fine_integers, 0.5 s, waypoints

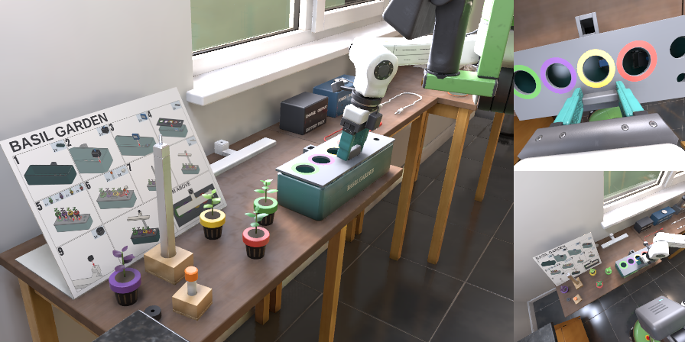R 628 -161 112, 17 -5 -98, -29 -96 0, 59. Base. Camera 423 976 604, 33 -83 -44, -93 -38 2
62770,-16091,11206,30710,-4594,2753,5945,0,0,0

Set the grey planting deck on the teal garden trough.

62769,-16106,10549,30691,-4586,2749,7645,9,-18,3
